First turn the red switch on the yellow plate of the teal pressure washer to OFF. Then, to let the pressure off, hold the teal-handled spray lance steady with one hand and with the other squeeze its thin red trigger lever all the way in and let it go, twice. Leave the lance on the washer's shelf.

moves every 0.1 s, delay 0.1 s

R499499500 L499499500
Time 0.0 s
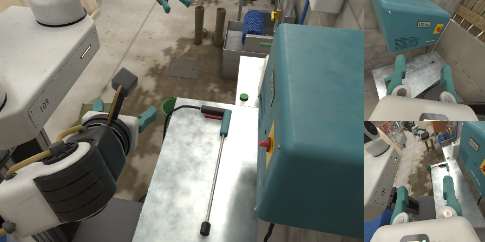C546 R476586337507538592599508489072e396587281 L497612486559533426423494437072e439531488

R499501500 L499500500
R499503499e500503500 L499503500e500503500
R499506499e500507500 L499506499e500507500
R499510500e500511500 L499510499e500511499
R499513500e500514500 L499513500e500514500
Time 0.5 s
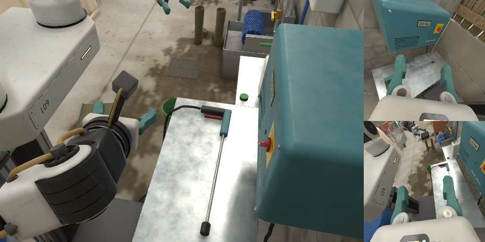C546 R476589337507539592599508489072e396590281 L497615486559533426423494436072e439533488

R499517500e500518500 L499516500e500518500
R499520499e500521500 L500519500e500520500
R499523499e500523500 L500523499e500523501
R499526499e499523501 L499526499e501525502
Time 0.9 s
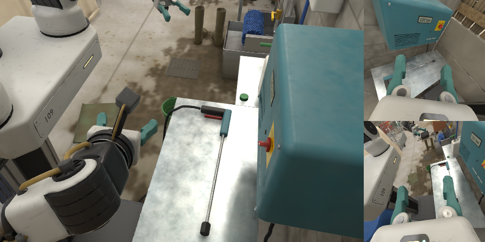C546 R476596337507539592599508489072e396598281 L497622486559533426423494436072e439542488

R499525500e499522501 L499524500e501524501
R499522500e500522500 L499522500e500523501
R499520500e500522500 L499521500e500521500
R499520500e500521500 L499521500e500521500
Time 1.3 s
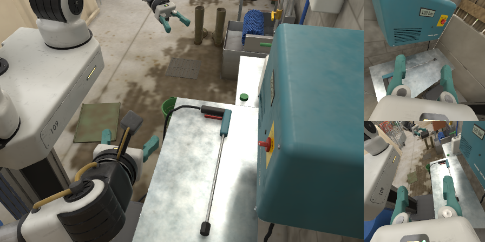C546 R476606337507539592599508489072e396607281 L497632486559533426423494437072e439551489

R499519500e500520500 L499519500e500520499
R499520499e500521500 L499519499e500520499
R499521499e500522500 L499520499e500521500
R499521499e500521500 L500520500e500521500
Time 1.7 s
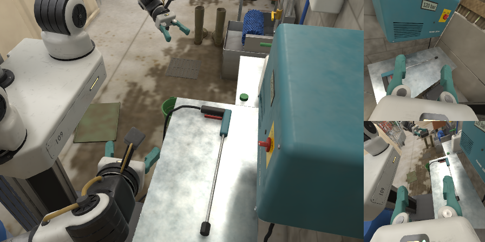C546 R476615337507539592599508489072e396616281 L497641486559533426423494436072e439560488

R500520500e500520500 L500519500e500521500
R500519500e500520500 L499519500e500520500
R499519500e500520500 L499519499e500520500
R499520500e500520500 L499520500e500521500
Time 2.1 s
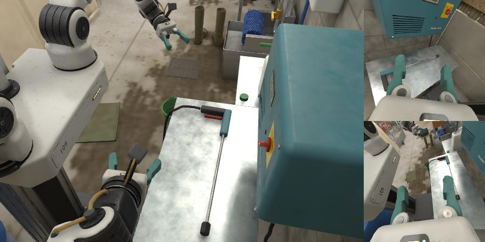C546 R476623337507538592599508489072e396624281 L497649486559533426423494437072e439568488

R499520500e500520500 L499520500e500521500
R499520499e500521500 L499520500e500521500
R499519499e500521500 L499519499e500520500
R499520499e500521500 L499520499e500521500
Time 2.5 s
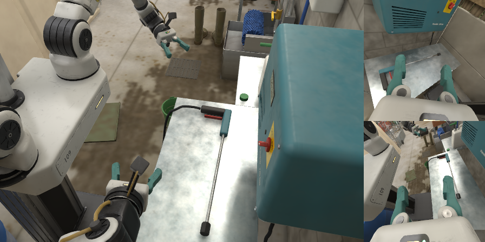C546 R476632337507539592599508489072e396633281 L497658486559533426423494437072e439577488

R499520500e500520500 L499520500e500521500
R499520500e500520500 L499520500e500521500
R499520500e500520500 L500519500e500520500
R499520500e500520500 L500519500e500520500
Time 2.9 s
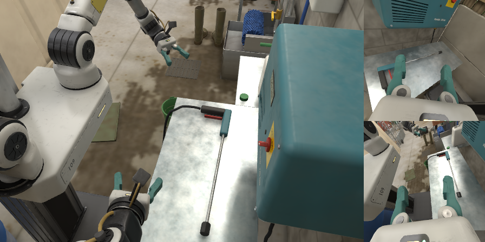C546 R476642337507539592599508489072e396642281 L497667486559533426423494437072e439586488

R499519500e500520500 L499519500e500520500
R499519499e500521500 L499519499e500520500
R500521499e500521500 L499520499e500521500
R500521500e500521500 L499520500e500521500
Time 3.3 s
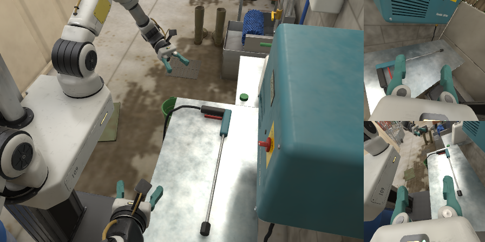C546 R476649337507539592599508489072e396650281 L497675486559533426423494437072e439594488

R499521500e500521500 L499521500e500521500
R499519500e500520500 L500519500e500520500
R499519500e500520500 L500519500e500520500
R499519500e500520500 L499519500e500520500
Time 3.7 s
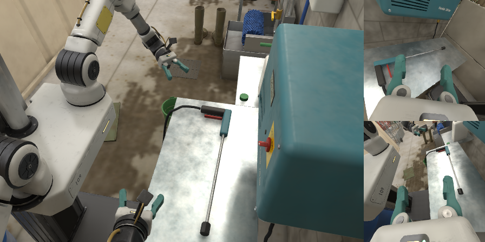C546 R476658337507538592599508489072e396658281 L497683486559533426423494437072e439602488

R499520499e500520500 L499520499e500521500
R499520499e500521500 L499520499e500521500
R500521499e500521500 L500520500e500521500
R500520500e500521500 L499520500e500521500
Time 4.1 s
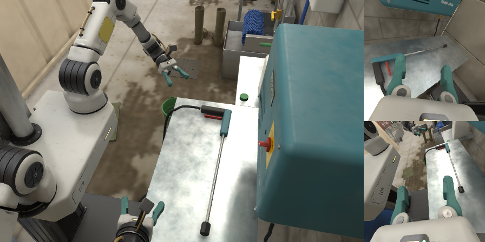C546 R476666337507538592599508489072e396667281 L497692486559533426423494437072e439611488

R499519500e500520500 L499519500e500520500
R499519500e500520500 L499519500e500520500
R499519500e500520500 L500519500e500520500
R500518500e500520499 L500518499e500520499
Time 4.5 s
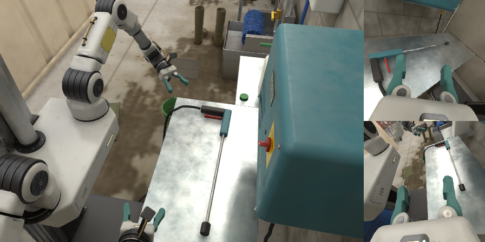C546 R476674337507539592599508489072e396676281 L497700486559533426423494436072e439619488

R499515500e501519499 L499515499e499517497
R499512499e501515499 L499511500e499513498
R499508499e500509500 L499507500e499509499
R500504500e500504500 L500504500
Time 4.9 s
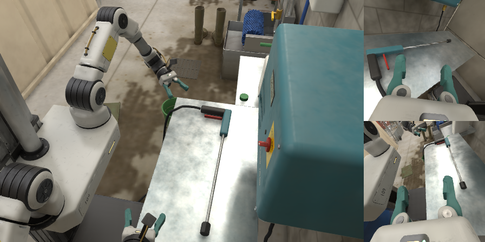C546 R476680337507538592599508489072e396682281 L497706486559533426423494436072e439625488

hold
hold
hold
hold
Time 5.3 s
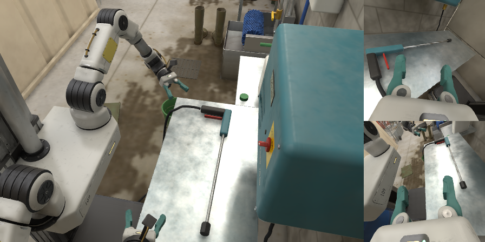C546 R476681337507538592599508489072e396682281 L497707486559533426423494437072e439626488

R503498502499503498500
R509495505498506496500
R517490510496510493500
R523487513495514491500
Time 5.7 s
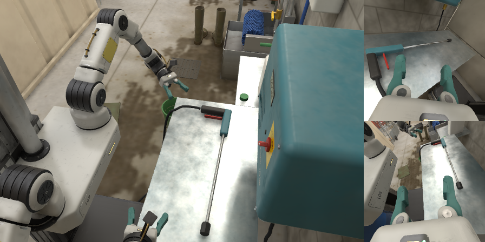C546 R480679340517541590598502481072e397681280 L497707486559533426423494436072e439626488

R525485515495516489500
R526484515494517489500
R526484514494518489500
R526484514494518489500
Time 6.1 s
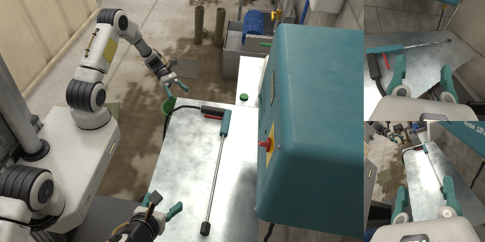C546 R491673346542544579590486460072e399674278 L497707486559533426423494436072e439626488

R526484514495518488500
R527483514494518488500
R526483513494517488500
R526483512494517489500
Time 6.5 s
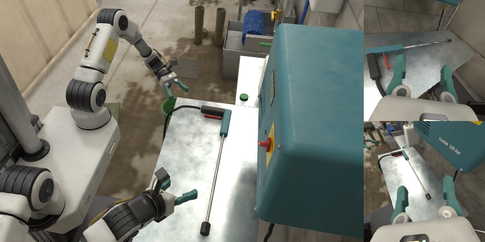C546 R502667351566542562575468442072e403657277 L497707486559533426423494436072e439626488

R525484513494517489500
R524484515494516489500 L499499500
R524483515495516488500
R526481513495517487500
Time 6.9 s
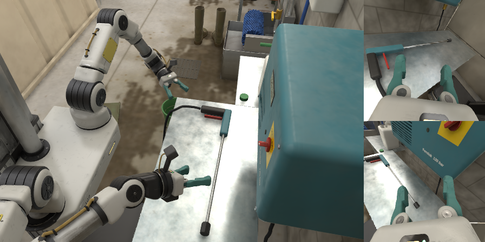C546 R513661358584536542555453431072e414642280 L497707486559533426423494436072e439626488

R526481512495518487500
R525481512495518488500
R524482512495518488500
R524482512494518488500
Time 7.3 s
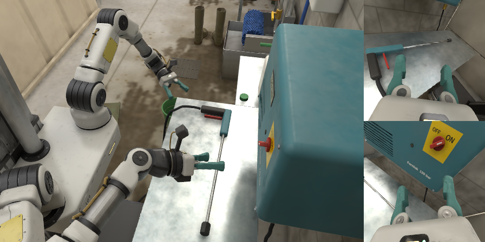C546 R524654363596523518528440425072e433644286 L497707486559533426423494436072e439625488

R524482512494518488500
R524483511494517489500
R523485509494516489500
R521487506495515490500
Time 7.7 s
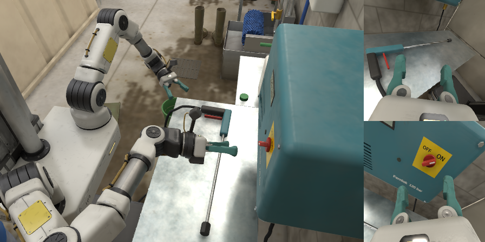C546 R534648368599509493501432427072e449640300 L497707486559533426423494436072e439625488

R515490503496512492500
R509493501497508495500
R504496500499505497500
hold
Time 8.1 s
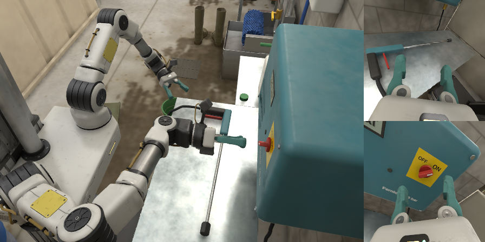C546 R539645369598500481487429431072e455638307 L497707486559533426423494436072e439625488

L499499499
hold
hold
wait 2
R498499498
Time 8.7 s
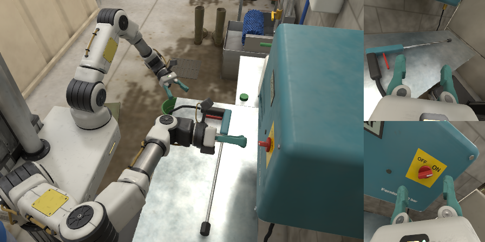C546 R539645369598500480486429431072e455638308 L497707486559533426423494436072e439625488

hold
R498498498
hold
hold
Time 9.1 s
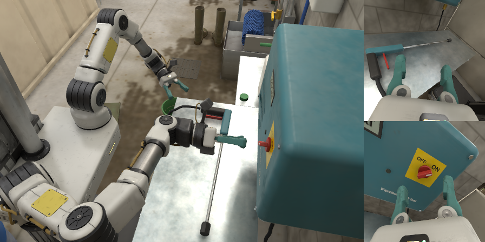C546 R539645368598500480486429431072e455638307 L497707486559533426423494437072e439625488

hold
R506499498500499500482
R514499497
R523499495
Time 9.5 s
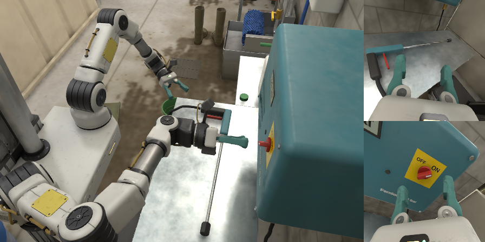C546 R542644368598500481487429431072e455638308 L497707486559533426423494436072e439625488

R527499494
R523498494
R514499496
R506499497
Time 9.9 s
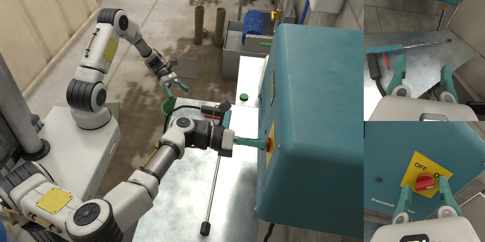C546 R551644366598500481487429431054e457640310 L497707486559533426423494436072e439625488

hold
hold
R498499499500500500460
R498499499500500500460
R499498499500500499460
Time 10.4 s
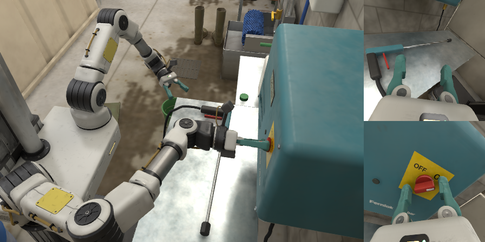C546 R552644366598500481487429431051e457640310 L497707486559533426423494436072e439625488

R499498499500500499460
R499499500500500500463
hold
R499499500498500500500
R499499500489500502500
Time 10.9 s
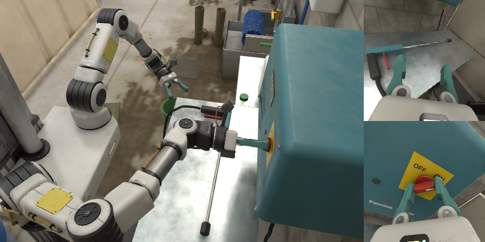C546 R552644366598500481487429431037e457640310 L497707486559533426423494437072e439625488

R499499500478500504500
R499499500464500507500
R499499500453500509500e492472511
R499499500446500510500
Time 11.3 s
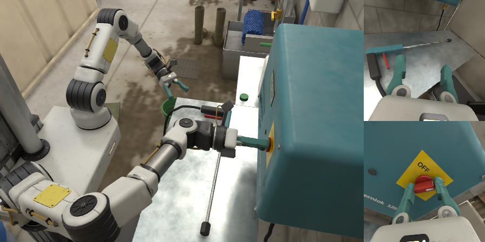C546 R552644366598500481493408461037e455631313 L497707486559533426423494436072e439626488

R499500500443500511500
R499500500443500511500
R499500500446500510500
R499500500455500508500e492482516
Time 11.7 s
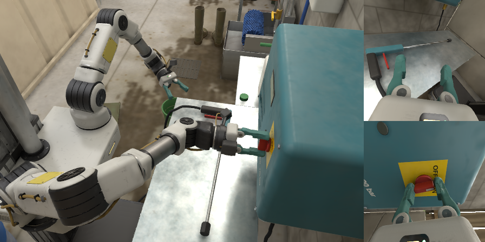C546 R552644366598500481508408538037e450618321 L497707486559533426423494436072e439626488

R499501500466500507500
R499501500481500504500
hold
hold
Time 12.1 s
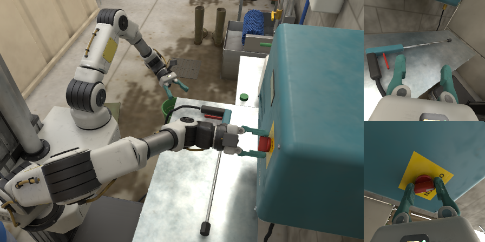C546 R552644366598500481514430570037e449615324 L497707486559533426423494436072e439626488

R499501500497499501513
hold
hold
R499501500498500500500
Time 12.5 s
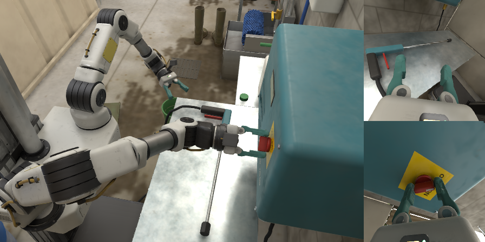C546 R552644366598501481514430570041e449615324 L497707486559533426423494436072e439626488

hold
hold
R497499499500500500522
R490501501 L501500500500499500500
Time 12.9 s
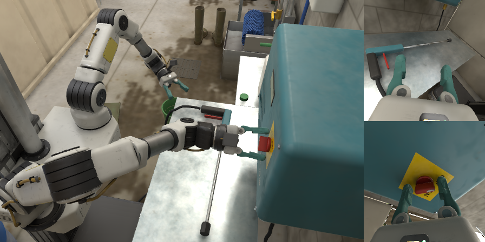C546 R552644366598500481514431571055e449615324 L497707486559533426423494436072e439625488

R481505503501500501500 L503502501501498501500
R474516507505500504500 L506505503502496501500
R472527509509500508500 L508506504502495502500
R477533509512500511500 L509507504502495502500
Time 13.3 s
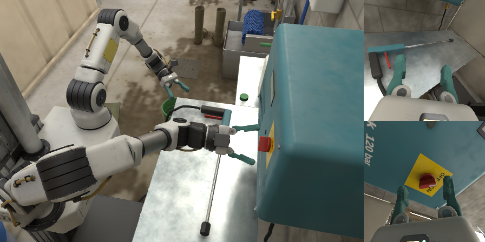C546 R544649368598505481516429568072e446613323 L499709487561535429426494434072e439626488

R485534508514500513500e506510492 L510507504502494502500
R490534507516500514500 L510508504503494503500
R493533507516500514500 L510507504503494503500
R494530507515500513500 L509507505502495502500
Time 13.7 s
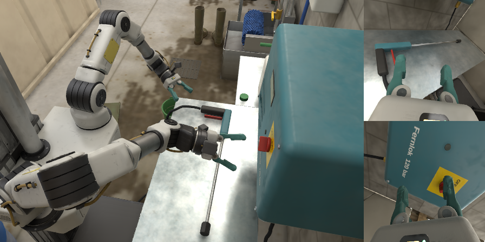C546 R538663372595526485530421553072e449617320 L504712489565539435431493428072e441627488

R495529506515500513500 L509507505502494502500
R495529506515500513500 L509508504502494502500
R495528506515500514500 L509507504503494502500
R495527506515500514500 L509508504503494502500
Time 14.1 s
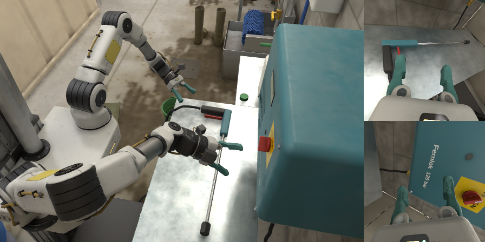C546 R537676375589545492545418535072e452623317 L508716491569543441437493422072e443628488

R495526506515500513500e507518489 L509508504502494503500
R495525506515500513500 L509508504502494503500
R494525506515500513500 L509507505502494502500
R494524506515500513500 L509507504503495502500
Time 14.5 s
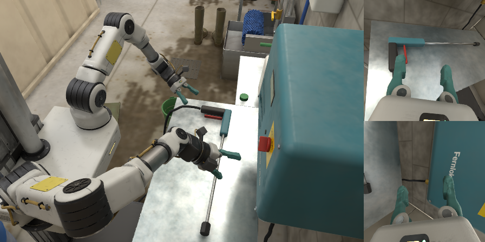C546 R535688378577564505562424516072e454630313 L512720493572548449445494417072e444630488

R494524506515500513500 L509507504503495502500
R494524506515499513500 L509507505503494502500
R494524506515499513500 L509507505502494502500
R494523506515500513500 L509508504502494503500
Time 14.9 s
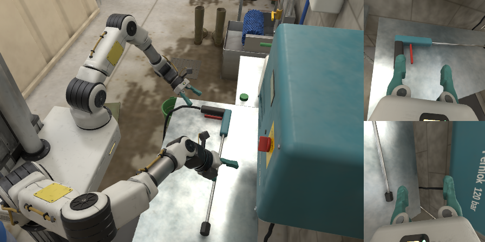C546 R533697381566573518574433503072e456637309 L516723495574551456451495413072e446631488

R494523506515500513500 L509508504502494503500
R494524506515500514500e504528492 L509508504503494502500
R494525507515500513500 L509507505503494502500
R494526507515500513500 L509507505502494502500
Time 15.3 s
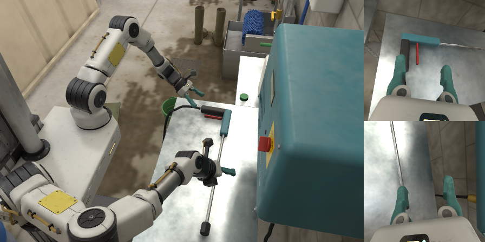C546 R531708383551579534586449490072e457647306 L520727497575555463458496409072e448633488

R494526507515500513500 L508508504502495502500
R495527507515500513500 L508508504502495502500
R495529507515500513500 L508508504503494503500
R495530508515500513500 L508509504503494503500
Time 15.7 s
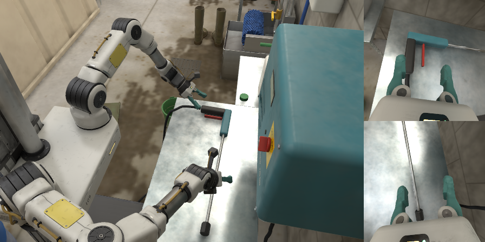C546 R529719387536578551593469481072e458661305 L524731499576558470465497406072e450635488

R496532508515500513500 L508510504502494502500
R497533510514500512500 L507510504502495502500
R497532510513500511500 L505510503502495502500
R497526509510500508500 L503507502502496501500e499506503
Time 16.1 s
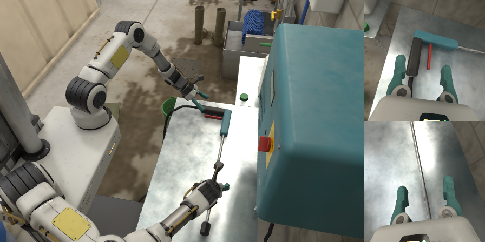C546 R528733391522571567597491477072e457679309 L528735501575562478473499404072e453638488

R498517506506500505500 L502504501501497501500
R498508503503500502500
R499502501501500501500
R500499499 L499499499
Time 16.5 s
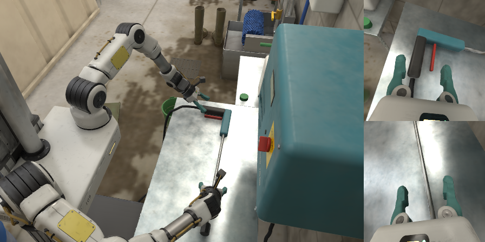C546 R528740393517567572597500476072e457685311 L529737501575563481476500403072e452639488

hold
hold
hold
hold
L498497499
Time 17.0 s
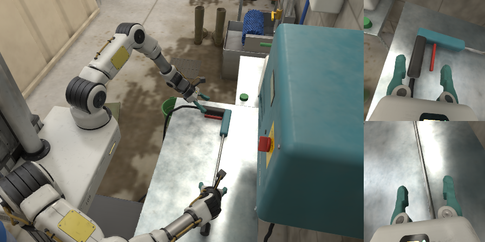C546 R528740393517567572597500476072e457685311 L529737501575563481476500403072e452639488

R500498500
hold
hold
hold
R500505503500500500462
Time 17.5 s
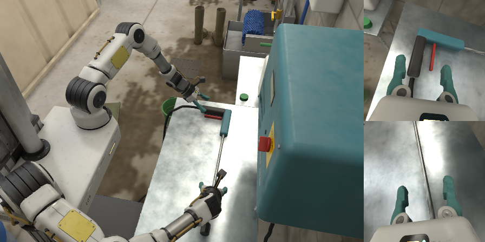C546 R528739393517567572597500476072e457684311 L528737501575563481476500403072e452638488

R501511508
R502517513
R502519515500500499500
R501516512
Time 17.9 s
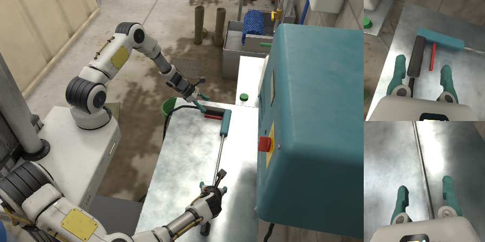C546 R529746398517567572597500477037e458688317 L528737501575563481476500403072e452638488

R500510507
hold
R500500500
hold
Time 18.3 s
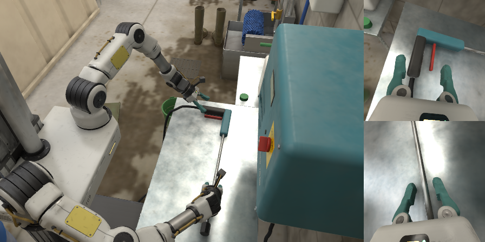C546 R529749400518567572597500476034e459689320 L528737501575563481476500403072e452638488

R499499500500500500466
hold
hold
hold
hold
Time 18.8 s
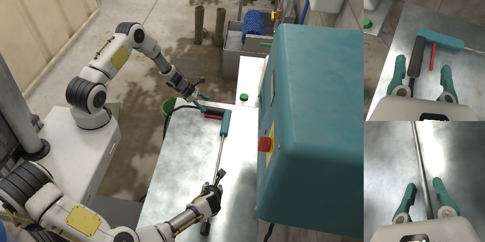C546 R529749400518567572597500476033e459689320 L528737501575563481476500403072e452638488

hold
hold
hold
hold
hold
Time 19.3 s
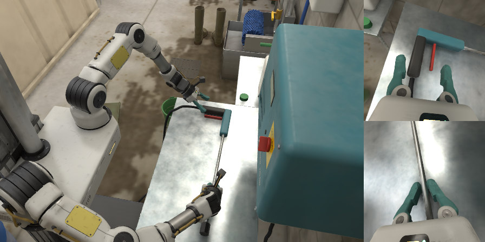C546 R529749400518567572597500476011e459689320 L528737501575563481476500403072e452638488

L499503500
L499507501
L499513501
L500516500501501499500
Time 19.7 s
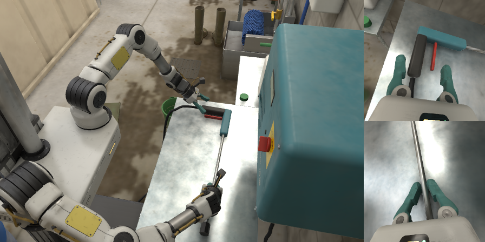C546 R529749400518567572597500476011e459689320 L528740501575563481476500403072e453641489

L503517499
L504515499
L504510498
L503505499500500500485
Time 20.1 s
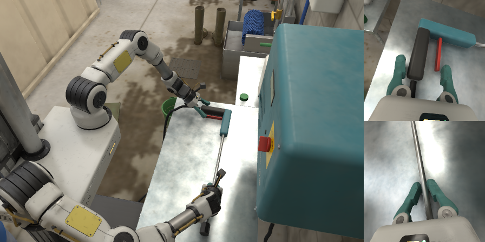C546 R529749400518567572597500477011e459689320 L530747501576563481475500403072e455648490

L502501501
L501500503500500500474
L501499505
L501499506
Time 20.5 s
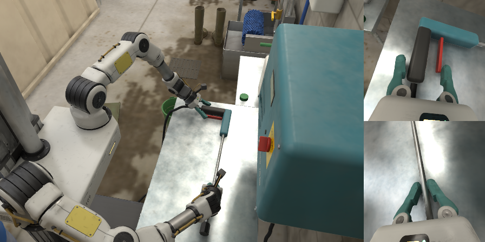C546 R529749400518567572597500476011e459689320 L531747502575563481475500403061e455649489

hold
L500499498500499500490
L500499496500499500490
L500499494500499500490
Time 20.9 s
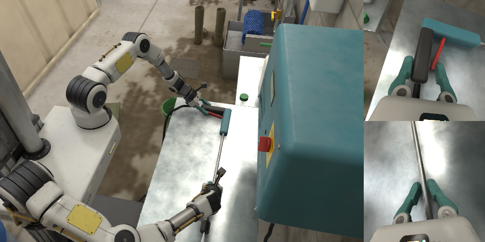C546 R529749401518567572597500477011e459690320 L531748505575563481475500403043e456649489

L500499494500499500490
L500499494500500500490
L500499495500500499490
L500499496500500499490
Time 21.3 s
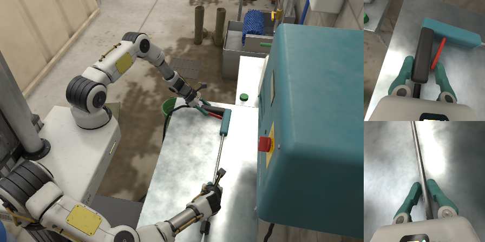C546 R529749401518567572597500476011e459690320 L531748504575563481475500403042e456649489

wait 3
L500499496
L500499496500499500500
hold
hold
